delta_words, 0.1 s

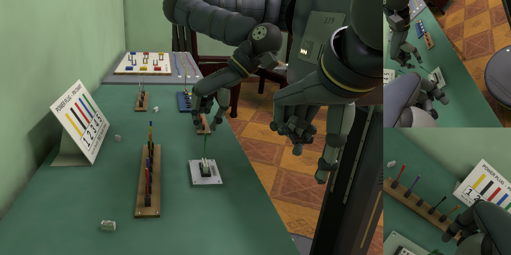R 43 258 623, -7 100 -1, -99 -7 -9, 8, tips 15 31 124, 15 63 126, 6 44 70, -10 41 61, -21 39 56. L 166 191 350, -1 100 0, 10 0 -99, 35, tips 15 -12 125, 15 -81 126, 6 -43 74, -10 -40 66, -21 -39 60. Base. Camera 383, 1 39 92, 100 -3 0

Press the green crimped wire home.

R away 1 open 1t500500500i500500500m500501502r500500503l500500503 L right 0 open 1t500500500i500500500m500500500r500500500l499500500 B500500500
